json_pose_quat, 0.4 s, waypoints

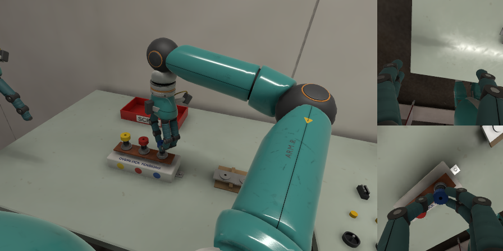R 496 -79 107, 0 1 -100, -70 -71 -1, 18, tips 0 -19 145, 12 16 146, -12 16 146. L 431 318 180, 0 0 -100, 0 -100 0, 126, tips 0 75 145, 12 -74 147, -12 -74 147. Base. Camera 23 -199 482, 83 9 -55, 15 -99 6
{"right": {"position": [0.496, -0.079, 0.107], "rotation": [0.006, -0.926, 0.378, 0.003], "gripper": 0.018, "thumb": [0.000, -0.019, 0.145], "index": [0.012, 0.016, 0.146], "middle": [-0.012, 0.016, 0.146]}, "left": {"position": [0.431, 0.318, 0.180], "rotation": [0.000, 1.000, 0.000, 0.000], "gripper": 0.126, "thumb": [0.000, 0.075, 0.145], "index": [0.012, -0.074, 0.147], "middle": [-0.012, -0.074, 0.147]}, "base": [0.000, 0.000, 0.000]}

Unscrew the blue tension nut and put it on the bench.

{"right": {"position": [0.496, -0.080, 0.107], "rotation": [0.003, -0.812, 0.584, 0.003], "gripper": 0.025, "thumb": [0.000, -0.021, 0.146], "index": [0.012, 0.020, 0.146], "middle": [-0.012, 0.019, 0.146]}, "left": {"position": [0.430, 0.318, 0.180]}}
